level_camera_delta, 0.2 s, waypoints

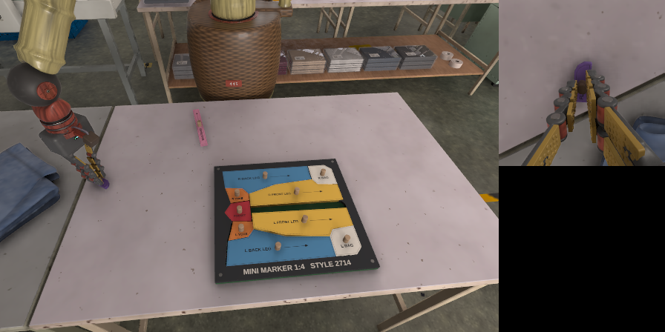R -414 566 456, 0 100 0, -38 0 -93, 11. Base. Camera 1401, 1 76 65, 100 -1 0

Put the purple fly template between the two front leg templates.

R500496500500500500489 B500500500
